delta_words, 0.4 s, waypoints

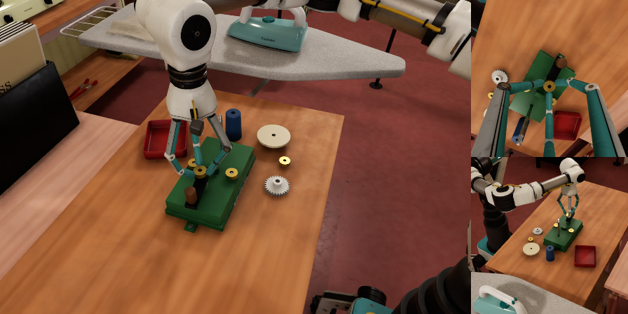R -76 482 457, 0 100 0, -95 0 31, 25, tips 0 -19 199, 16 10 200, -17 9 199. Camera 598, -1 70 71, 100 1 0

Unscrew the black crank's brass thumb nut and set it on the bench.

R up 2 cw 53 open 9t500496500i504502500m496503500
